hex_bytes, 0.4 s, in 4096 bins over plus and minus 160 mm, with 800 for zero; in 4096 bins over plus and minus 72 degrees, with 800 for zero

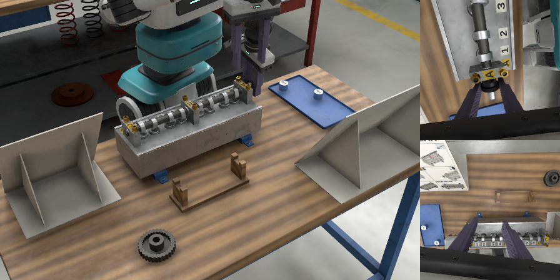R 99 647 1135, 0 100 -1, -92 0 -39, 58. L 131 865 1349, 1 98 21, -54 -17 82, 40. Base. Camera 995, 0 62 78, 100 0 0

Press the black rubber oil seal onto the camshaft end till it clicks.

8008008008008008008C18297F77FD800800800FF0800800800
